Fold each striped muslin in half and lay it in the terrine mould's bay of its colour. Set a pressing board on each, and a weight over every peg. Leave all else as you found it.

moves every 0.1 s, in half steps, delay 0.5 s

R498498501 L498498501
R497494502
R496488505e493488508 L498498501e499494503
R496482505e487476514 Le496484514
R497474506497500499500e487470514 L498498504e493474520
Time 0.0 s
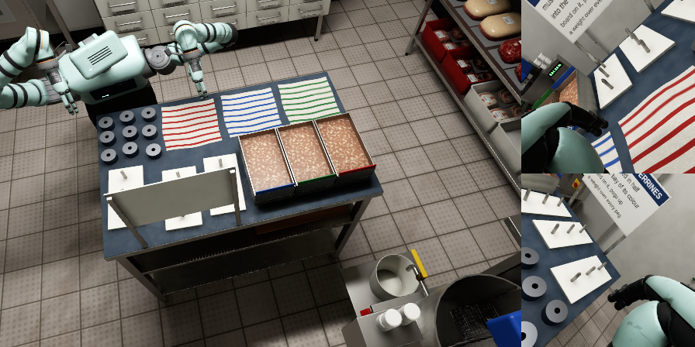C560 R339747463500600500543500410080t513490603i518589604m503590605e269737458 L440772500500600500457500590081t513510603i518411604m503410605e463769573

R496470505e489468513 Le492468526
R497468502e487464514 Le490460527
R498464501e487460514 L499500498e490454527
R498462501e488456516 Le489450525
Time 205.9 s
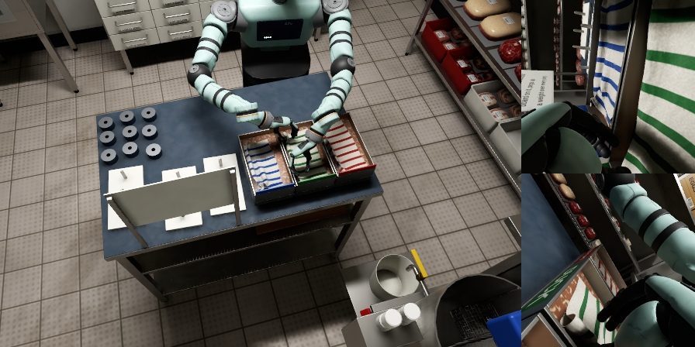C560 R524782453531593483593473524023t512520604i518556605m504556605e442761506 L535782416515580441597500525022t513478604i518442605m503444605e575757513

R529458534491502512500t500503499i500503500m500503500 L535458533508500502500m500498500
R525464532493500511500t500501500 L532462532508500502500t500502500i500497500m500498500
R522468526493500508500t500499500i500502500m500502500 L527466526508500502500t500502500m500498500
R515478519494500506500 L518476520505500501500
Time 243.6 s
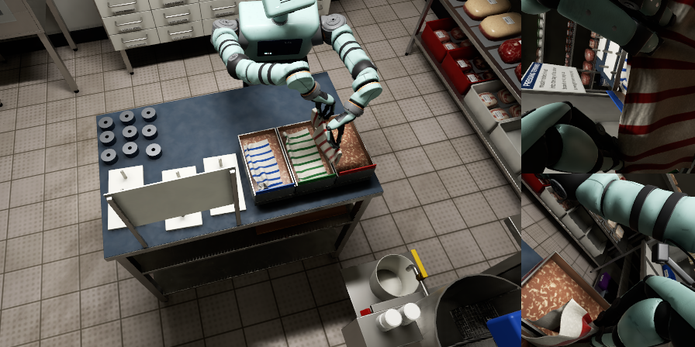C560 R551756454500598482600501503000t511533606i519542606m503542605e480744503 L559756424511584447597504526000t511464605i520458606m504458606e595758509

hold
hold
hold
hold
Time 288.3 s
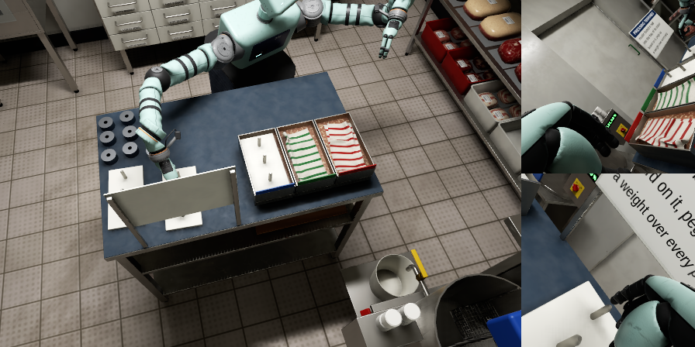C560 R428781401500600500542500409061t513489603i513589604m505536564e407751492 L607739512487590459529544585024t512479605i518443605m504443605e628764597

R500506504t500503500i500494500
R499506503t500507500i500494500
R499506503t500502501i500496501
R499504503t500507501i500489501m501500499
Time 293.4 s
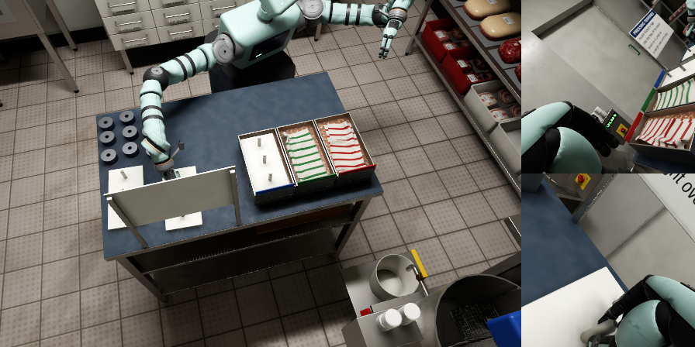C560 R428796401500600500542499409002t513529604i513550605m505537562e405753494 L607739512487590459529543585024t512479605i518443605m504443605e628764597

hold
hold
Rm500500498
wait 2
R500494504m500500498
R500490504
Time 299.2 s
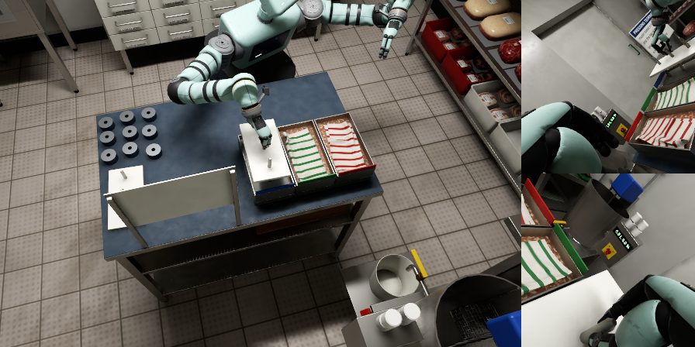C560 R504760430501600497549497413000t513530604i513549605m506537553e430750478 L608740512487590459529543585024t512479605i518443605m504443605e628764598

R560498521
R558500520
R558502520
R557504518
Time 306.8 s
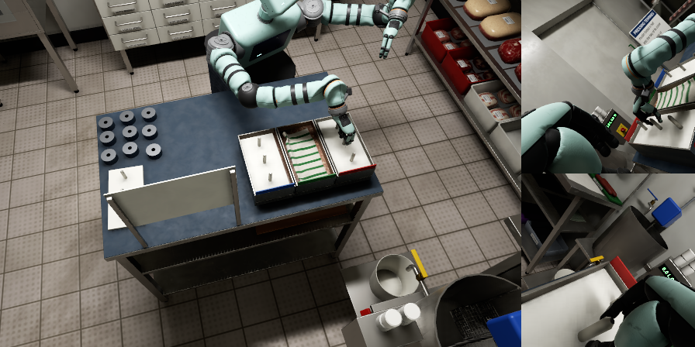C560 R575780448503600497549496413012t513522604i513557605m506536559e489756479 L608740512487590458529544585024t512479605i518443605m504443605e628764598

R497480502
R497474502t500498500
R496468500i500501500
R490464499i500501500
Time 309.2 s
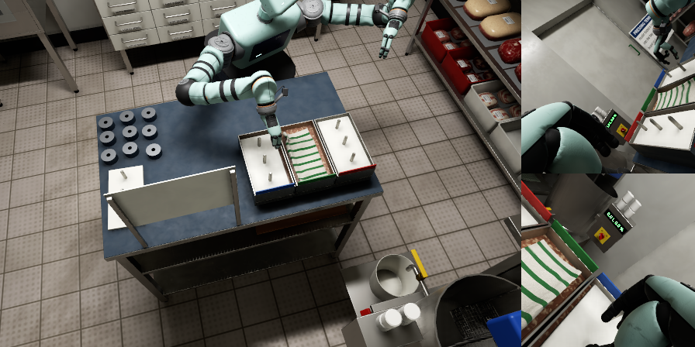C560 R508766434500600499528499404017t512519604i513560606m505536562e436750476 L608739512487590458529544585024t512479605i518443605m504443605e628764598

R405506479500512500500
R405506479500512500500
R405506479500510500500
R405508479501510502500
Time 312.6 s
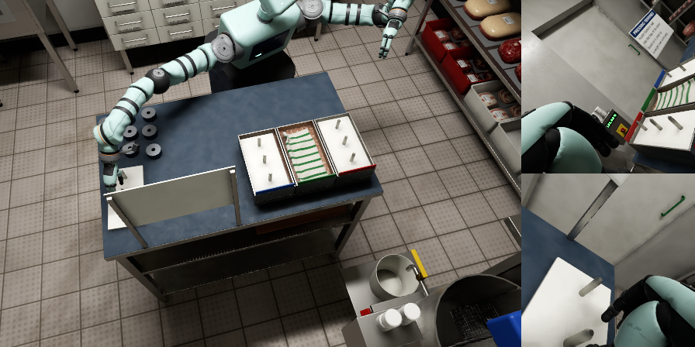C560 R378788401500600500482500402017t512519604i513560606m505536562e406753493 L607739512487590459529543585024t512479605i518443605m504443605e628764597

hold
R502498503
R502500503
R500504504t501500500i500499500
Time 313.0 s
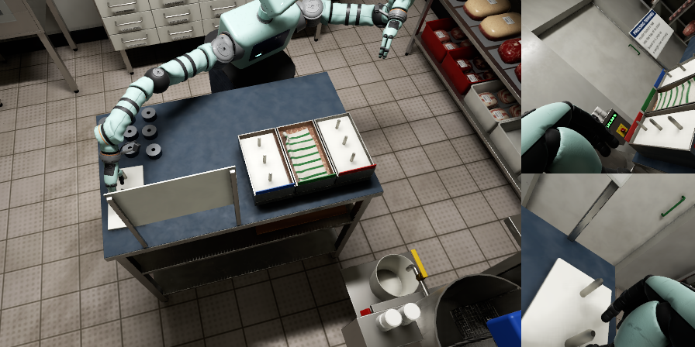C560 R379788401500600500482500402017t512519604i513560606m505536562e405753493 L607739512487590459529543585024t512479605i518443605m504443605e628764597

R500510504
R502514503t500501500i500498500
R502516503t500506499i500494499m500500499
R503516505t500502500i500498500m500501500
R501516506
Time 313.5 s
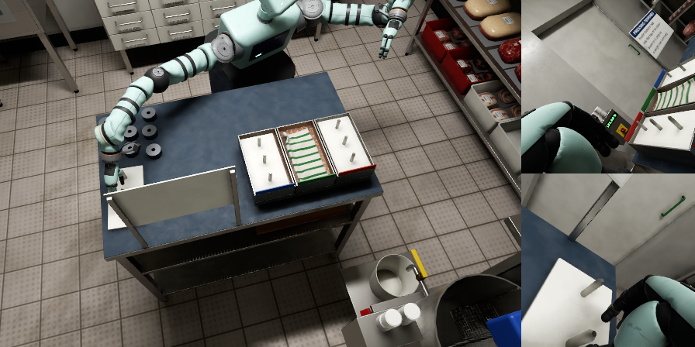C560 R379788401500600500482500402017t512519604i513560606m505536562e405753493 L607739512487590459529543585024t512479605i518443605m504443605e628764597

R501514506m500500501
R500508504
R502504503
hold
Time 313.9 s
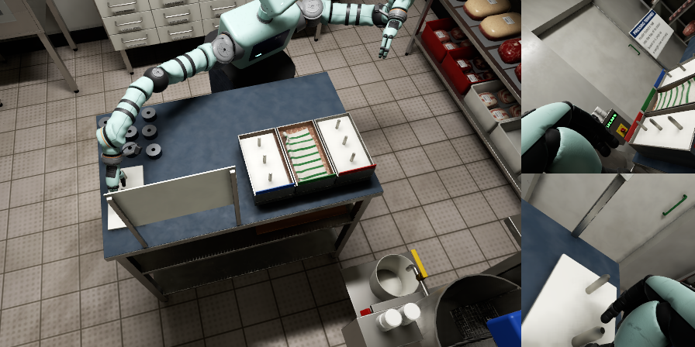C560 R379793401500600500482500402012t513521604i513557605m505536562e404753495 L607739512487590459529543585024t512479605i518443605m504443605e628764597

hold
R499496503t500501500i500498500
Rt500505500i500494500
hold
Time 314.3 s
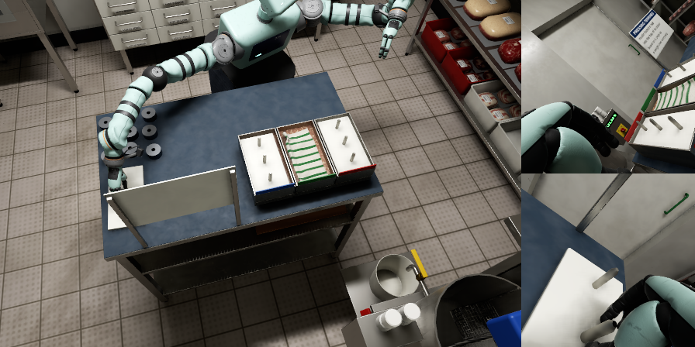C560 R379796402500600500482500402013t513521604i513558606m505536562e403753495 L607739512487590459529544585024t512479605i518443605m504443605e628764597

R499494503498500501500t500504500i500494500
Rt500504500i500495500
R500496504t500504500i500497500
Rt500502500
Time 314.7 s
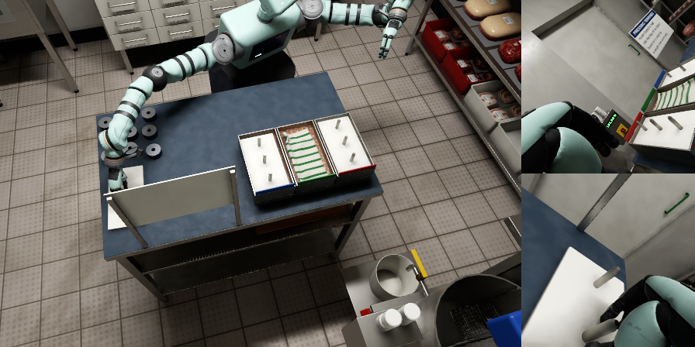C560 R379796402500600500482500402012t513521604i513557606m505536562e403753495 L607739512487590459529543585024t512479605i518443605m504443605e628764597

Rt500502499i501493498m500500499
Rt501507497i502488496m500500498
Rt501508497m500500497
Rt500509497i502487495m500500497
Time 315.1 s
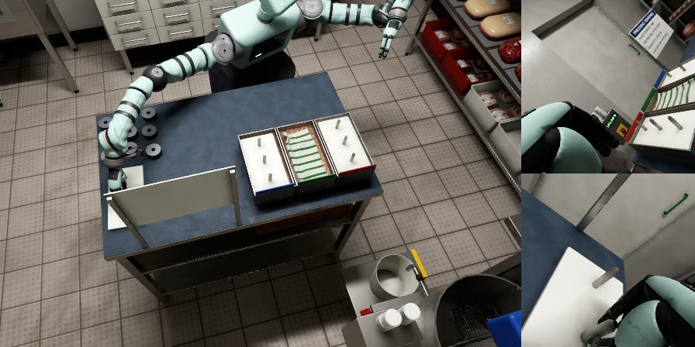C560 R379796401500600500482500402004t513526604i513551606m505536562e403753495 L607739512487590459529543585024t512479605i518443605m504443605e628764597

Rt501510497i503486495m500500497
Rt501511496i503485494m500500497
Rt501512496
Rm500500497
R502494503
R502492503
R500490504t501512496m500500498
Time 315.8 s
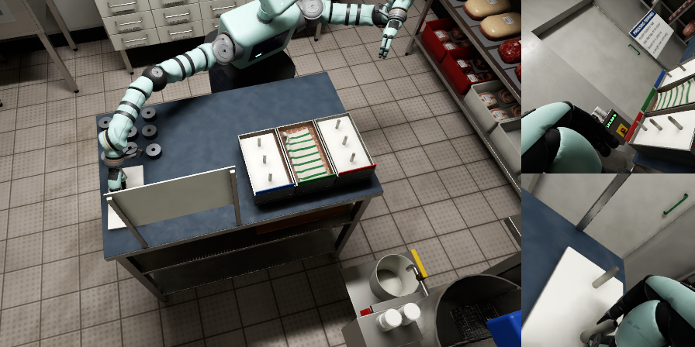C560 R379796402500600500482499402001t513529604i514548606m505537558e403753495 L607739512487590459529543585024t512479605i518443605m504443605e628764597

R500486504
R500482504
R500480504m500501499
R501480506
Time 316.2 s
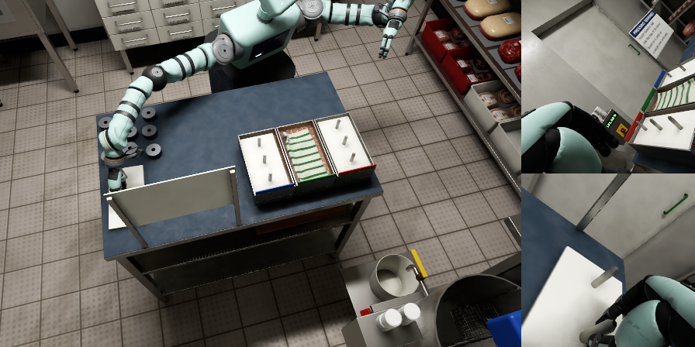C560 R379796402500600500482500402001t513529604i515548605m505537555e403753495 L607739512487590459529543585024t512479605i518443605m504443605e628764597

R503478505
R502480503
R502484503
R500488504t503513496
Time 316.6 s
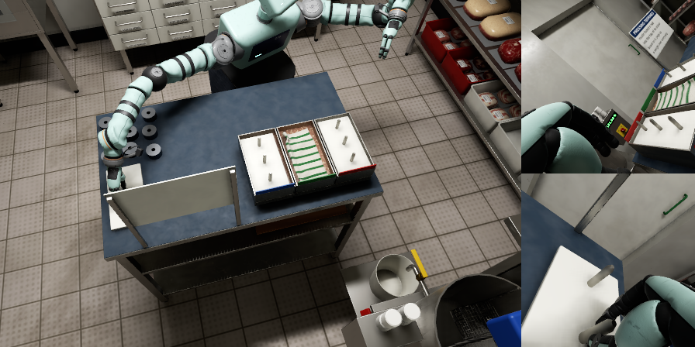C560 R379794401500600500482500402001t513529604i515548605m505537553e403752495 L607739512487590459529543585024t512479605i518443605m504443605e628764598

R500490504
hold
hold
hold
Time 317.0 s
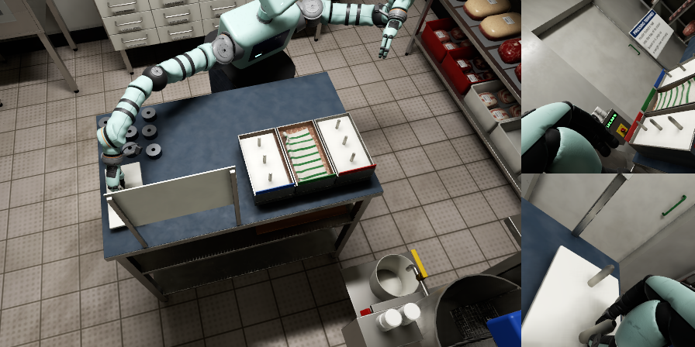C560 R379792401500600500482500402001t513529604i515548605m505538553e404752495 L607739512487590459529543585024t512479605i518443605m504443605e628764598

R501492506
R503490505
R506490506
R508490507
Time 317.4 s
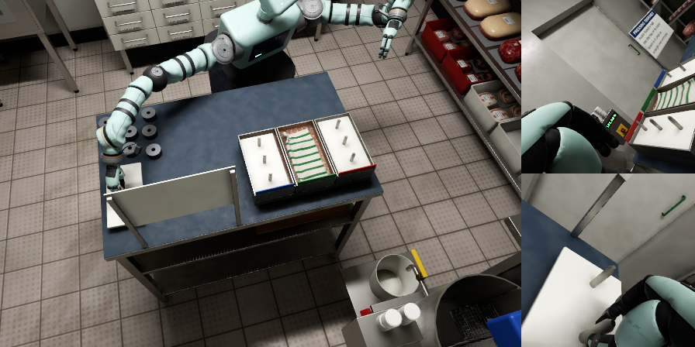C560 R379791401500600500482500402001t514529604i515548605m505538553e404752495 L607739512487590459529543585024t512479605i518443605m504443605e628764598

R513486506
R520482507
R524478509499500498500
R529476511
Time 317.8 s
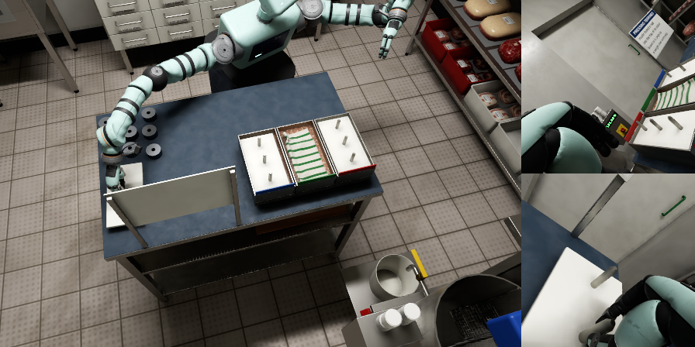C560 R380791401500600500482500402001t515529604i515548605m505538553e403752495 L607739512487590459529543585024t512479605i518443605m504443605e628764598

R536476510
R541474511
R544472512499498498500
R548472511
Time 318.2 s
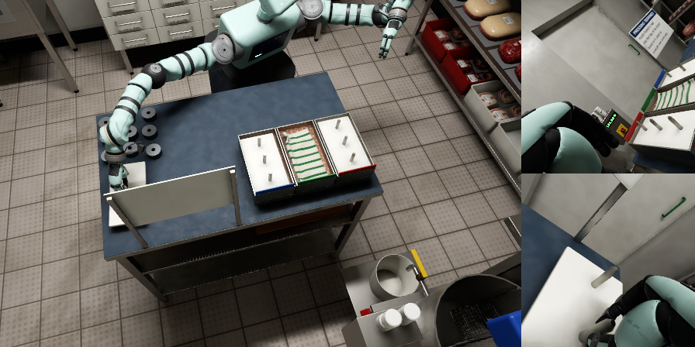C560 R383789402500600499482499402001t515529604i515548605m505538553e402750498 L607739512487590459529543585024t512479605i518443605m504443605e628764598

R552472514
R556472516
R560472516
R561472518
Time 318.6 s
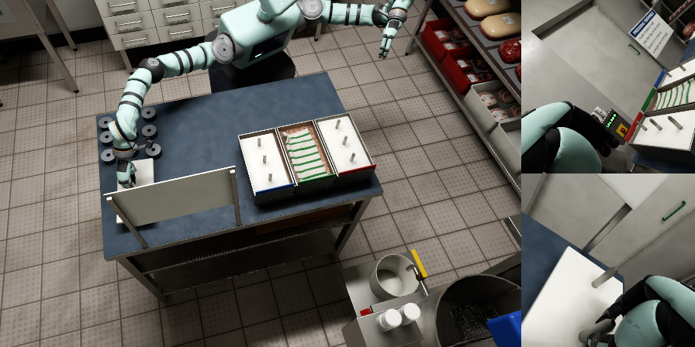C560 R391785403500600499482499402001t515529604i515548605m505538553e401747500 L607740512487590459529543585024t512479605i518443605m504443605e628764598

R564472519
R566474518500498500500
R566474518
R566474518
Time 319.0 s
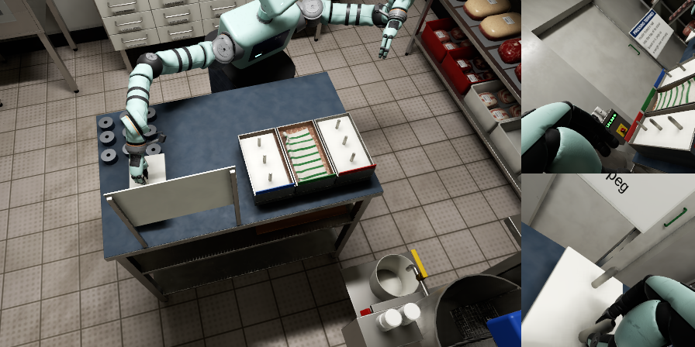C560 R404780406501600499483499401001t515529604i515548605m505538553e400744504 L607739512487590459529543585024t512479605i518443605m504443605e628764597

R565472520
R565472520501498497500i501487495
R566474518
R566474518
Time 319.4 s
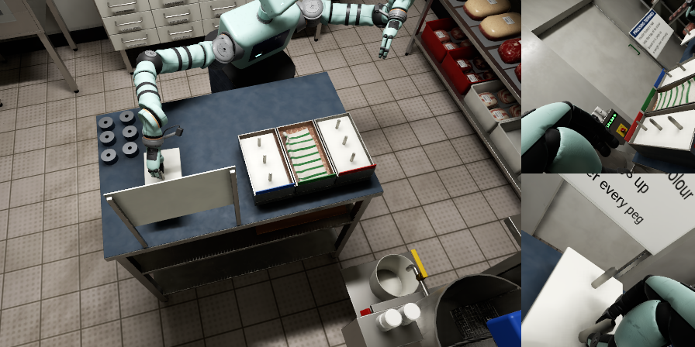C560 R419776409500600499484499401001t515529604i515548605m505538553e400743504 L607739512487590459529543585024t512479605i518443605m504443605e628764597

R564472519
R564472519
R566474518t501511496i501488495
R566476518500498500500
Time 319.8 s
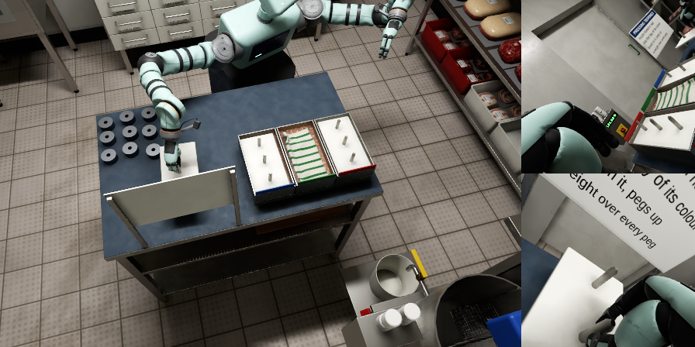C560 R431772412501600499484499401001t515529604i515548605m505538553e401744502 L607739512487590459529543585024t512479605i518443605m504443605e628764597

R565476520e534506467
R565476520t501512495e535506468
R565476520t501513495i502487495
R567482519
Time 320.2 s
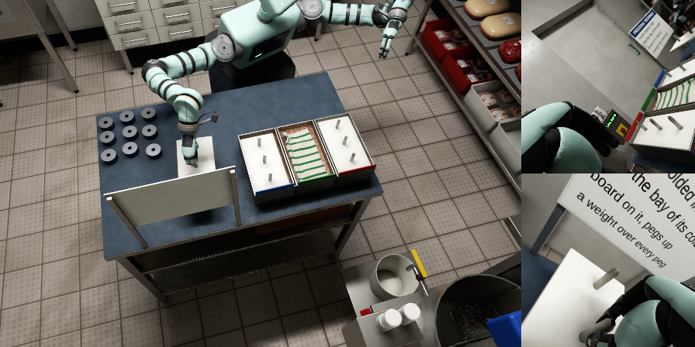C560 R448766416501600499484499401001t515529604i514548606m505538553e406748495 L607739512487590459529543585024t512479605i518443605m504443605e628764597

R566486518
R567488519
R568490521
R565492520500498500500
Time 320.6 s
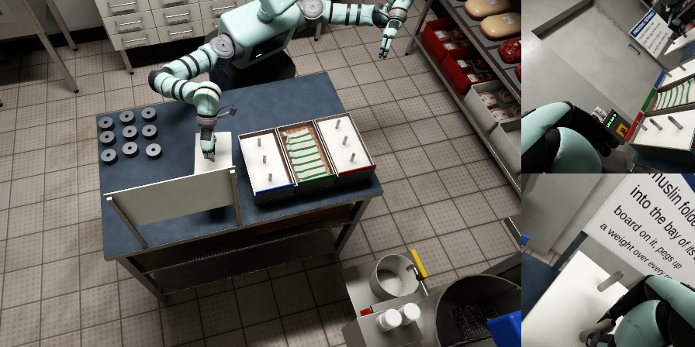C560 R462763419501600499485499401001t515529604i513548605m505538553e413749488 L607739512487590459529543585024t512479605i518443605m504443605e628764598

R565492520
R568492521
R568494521
R567494519t499512496
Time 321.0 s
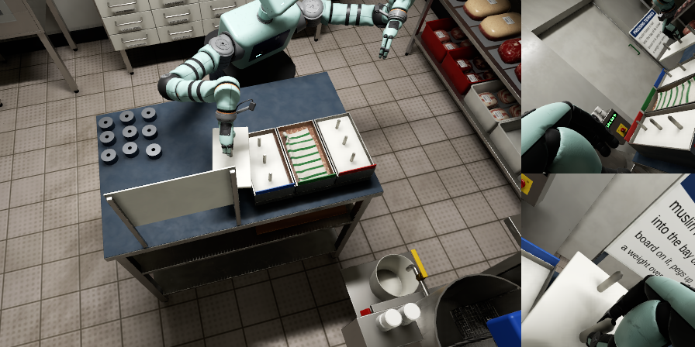C560 R476761422501600499485499401001t515529604i513548605m505538553e420750483 L608740512487590459529543585024t512479605i518443605m504443605e628764597

R565492520
R565492520
R565494520
R565494520
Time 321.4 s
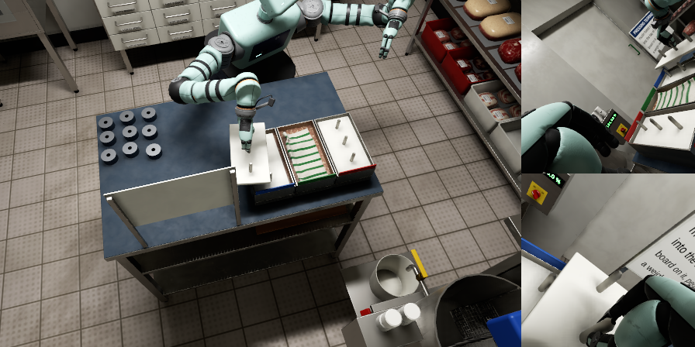C560 R493761427501600499486499401001t515529604i513548605m505538553e432749477 L608740512487590459529543585024t512479605i518443605m504443605e628764598

R565494520
R562496520
R558498517
R556502516
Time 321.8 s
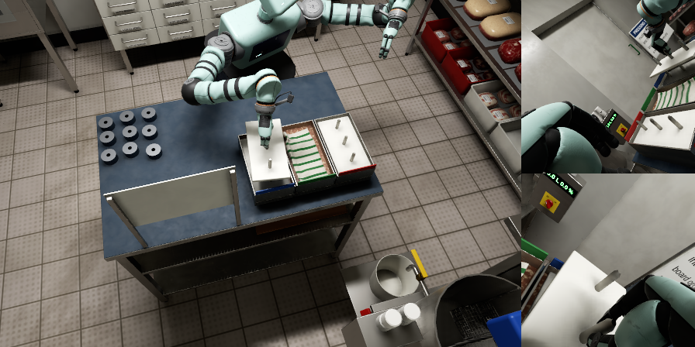C560 R506761430500600499486499401001t514529604i513548605m505538553e441747475 L608740512487590459529543585024t512479605i518443605m504443605e628764598

R550504515
R545506513
R539510512
R532512512
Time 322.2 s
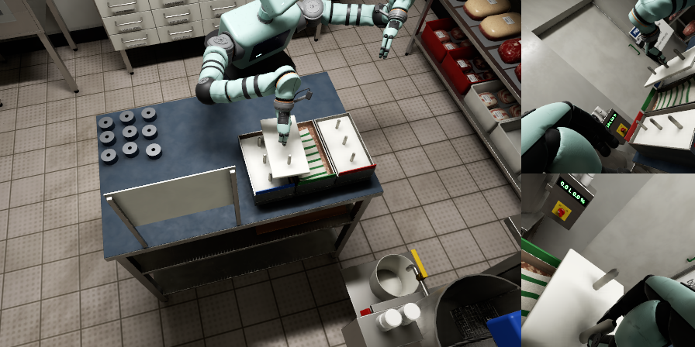C560 R520761434500600499486499401001t513529604i513548605m505538553e454745474 L608740512487590459529543585024t512479605i518443605m504443605e628764598

R527514510
R518514508e524524498
R512514505e517526497
R506512503e511516498
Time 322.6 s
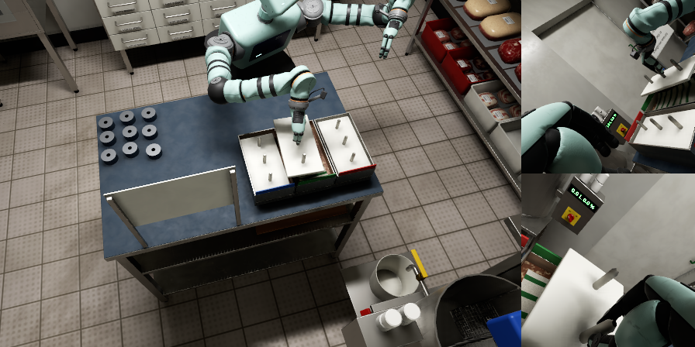C560 R532764436500600499486499401001t513529604i513548605m505538553e464745475 L608740512487590459529544585024t512479605i518443605m504443605e628764598

R503508505
R499504505
R498500504
hold
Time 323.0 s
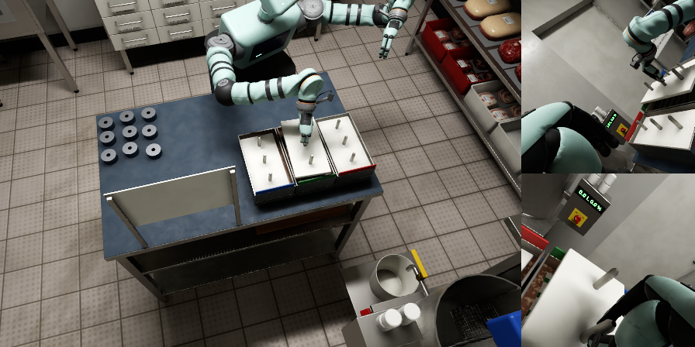C560 R538769437501600499486499401001t513529604i513548605m505538553e470749474 L608740512487590459529544585024t512479605i518443605m504443605e628764598

R498496504
hold
hold
hold
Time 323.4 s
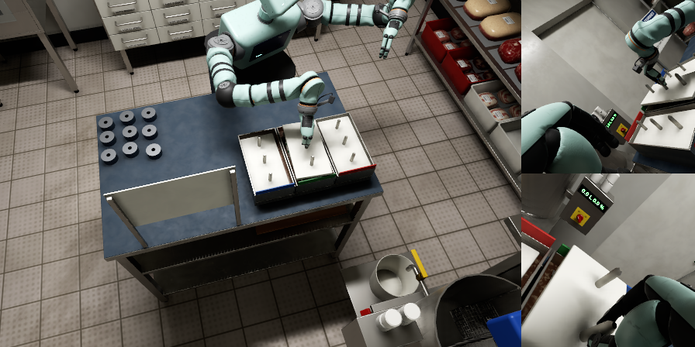C560 R539771438501600499486499401001t513529604i513548605m505538553e470750474 L608740512487590459529544585024t512479605i518443605m504443605e628764598

hold
hold
R495494503
R494494501
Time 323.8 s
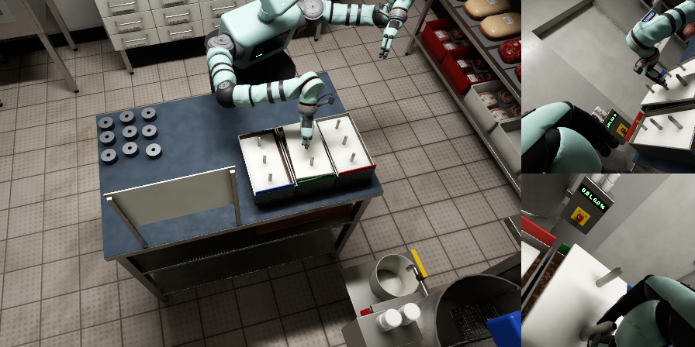C560 R539772438501600499486499401001t513529604i513548605m505538553e470750474 L608740512487590459529544585024t512479605i518443605m504443605e628764598

hold
hold
hold
hold
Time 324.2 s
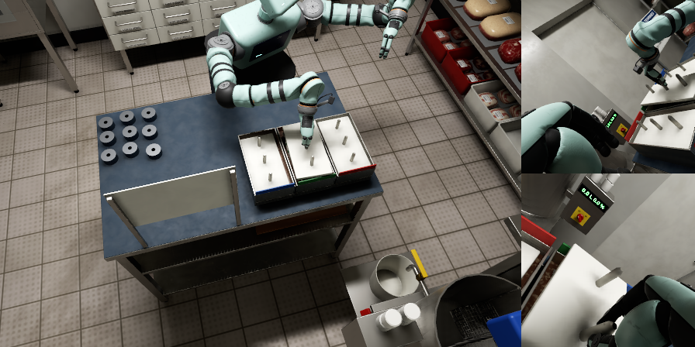C560 R539772438501600499486499401001t513529604i513548605m505538553e470750474 L608740512487590459529544585024t512479605i518443605m504443605e628764598

R498494504500498500500
R498494504503498501500
R499496503503498501500
R499496503501496502500
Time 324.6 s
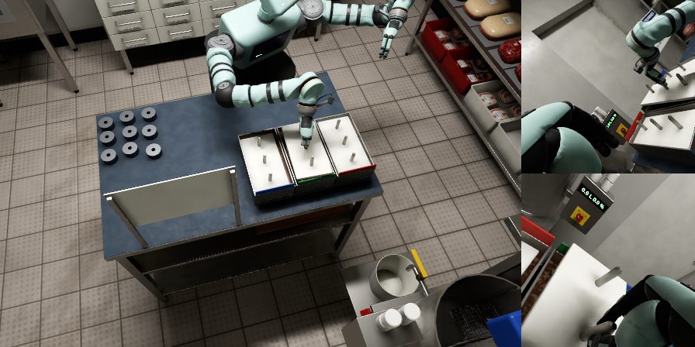C560 R538772437501600499486499401001t513529604i513548605m505538553e470750474 L608740512487590459529544585024t512479605i518443605m504443605e628764598

R497498502502496503500
R498498501504498502500
R498498501503498501500t501514495
R498498501503496501500
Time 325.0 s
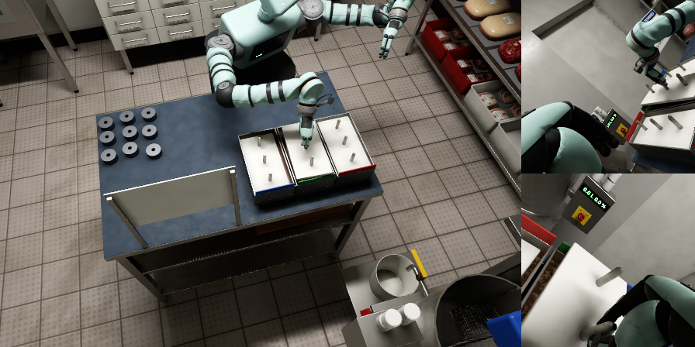C560 R539772438500600500487500401001t513528604i513548605m505538553e470750474 L608740512487590459529544585024t512479605i518443605m504443605e628764598

R497496502503496501500
R498496504504498502500
R498498504502498503500
R499498503501496502500
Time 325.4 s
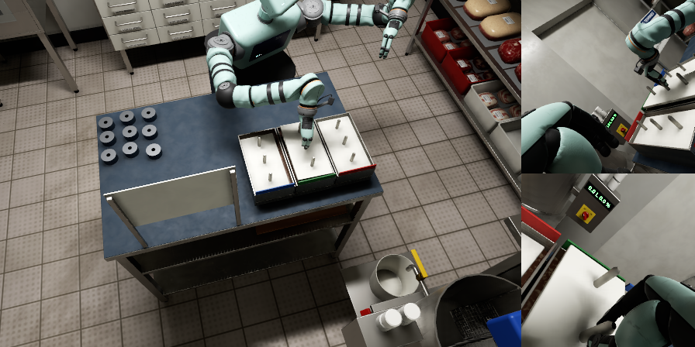C560 R539773437498600502490502401001t513528604i513548605m505538553e471751474 L608740512487590459529544585024t512479605i518443605m504443605e628764598

hold
R497494502
R497494502501500502500
hold
